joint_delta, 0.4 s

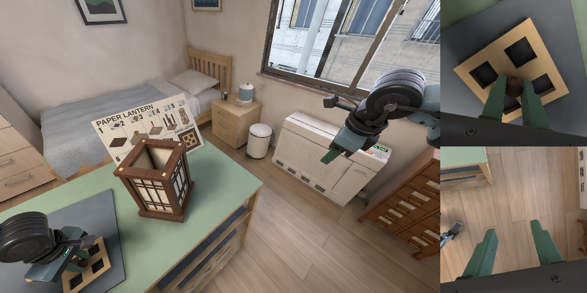R joints 129 64 -106 114 -91 81 4, 477 -328 284, 25 -1 -97, 69 -70 19, 44. L joints 109 85 -128 128 66 -62 133, 286 400 41, 0 0 -100, -100 10 0, 20. Torso joints 479. Base. Camera 147 -2 608, 75 -2 -66, -2 -100 0

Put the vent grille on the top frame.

L525531533528532447479480 B500500500
